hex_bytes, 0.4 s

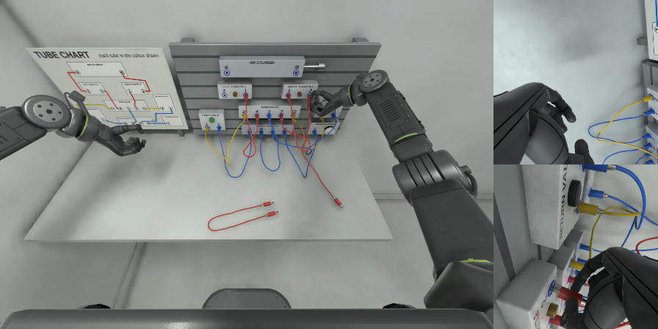R 216 377 589, -85 2 53, -2 100 -6, 2, tips 15 28 91, 17 47 93, 5 38 53, -9 36 47, -18 35 43. L -291 376 398, 87 25 42, 25 -97 6, 14, tips 14 -21 90, 14 -58 92, 5 -37 62, -8 -34 56, -18 -33 50. Base. Head 0 52. Camera 613, 0 79 62, 100 0 0

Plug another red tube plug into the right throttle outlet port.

8297FC7D3800800800FFF80E8257EA8077D47DD800800800800800800800800800800800800800800800D2D800800800800800800800800800800800800800800800800800800800800
